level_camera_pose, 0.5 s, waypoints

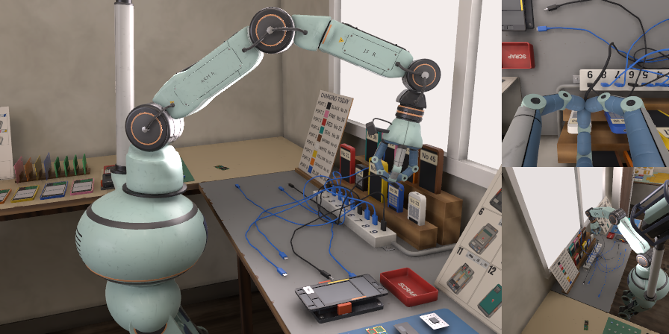R 313 355 1022, -25 96 -7, 21 13 97, 1, tips 0 -10 132, 5 6 134, -8 2 129. Base. Camera 515, -1 29 96, 100 4 0
R578589506475596493521513597001t500500500i500500500m500500500 B500500500

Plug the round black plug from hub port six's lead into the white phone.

R582595507475596493521513597000t500505497i492493493m503501499 B499499500
